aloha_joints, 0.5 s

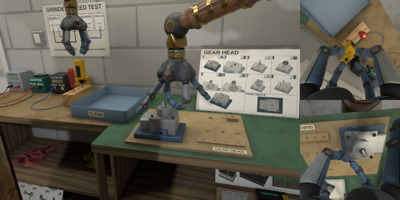R joints 38 71 -116 104 64 -70 25, 574 -104 962, 0 0 -100, 64 77 0, 7, tips 0 -13 163, 144 0 160, 0 14 163, -144 0 160. L joints 55 76 -88 70 76 -86 24, 776 513 1131, 0 0 -100, -99 -16 0, 52, tips 0 36 179, 36 0 179, 0 -35 178, -35 0 179. Torso joints 583. Base. Camera -123 -333 1251, 85 41 -33, 42 -91 -4
[0.968, 1.323, -1.542, 1.217, 1.325, -1.507, 0.415, 0.26, 0.000, 0.036, 0.179, 0.036, 0.000, 0.179, 0.000, -0.035, 0.178, -0.035, 0.000, 0.179, 0.661, 1.245, -2.029, 1.814, 1.118, -1.228, 0.434, 0.03, 0.000, -0.013, 0.163, 0.144, 0.000, 0.160, 0.000, 0.014, 0.163, -0.144, 0.000, 0.160, 0.583, 0.000, 0.000, 0.000]

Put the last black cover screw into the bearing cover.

[0.968, 1.323, -1.542, 1.217, 1.325, -1.507, 0.416, 0.27, 0.000, 0.036, 0.179, 0.036, 0.000, 0.178, 0.000, -0.036, 0.178, -0.036, 0.000, 0.179, 0.657, 1.239, -2.031, 1.803, 1.114, -1.223, 0.431, 0.03, 0.000, -0.012, 0.163, 0.144, 0.000, 0.160, 0.000, 0.013, 0.162, -0.144, 0.000, 0.160, 0.583, 0.000, 0.000, 0.000]
